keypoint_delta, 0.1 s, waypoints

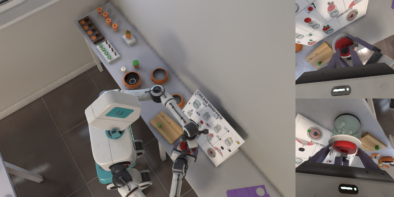R 126 1537 445, 26 69 67, -93 0 36, 111. L 127 1490 443, 0 100 0, 24 0 -97, 40. Base. Camera 2479, -7 89 46, 100 8 0

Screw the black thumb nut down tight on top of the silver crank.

R501513500496509493496506493 L501501501525501512477501488 B500500500
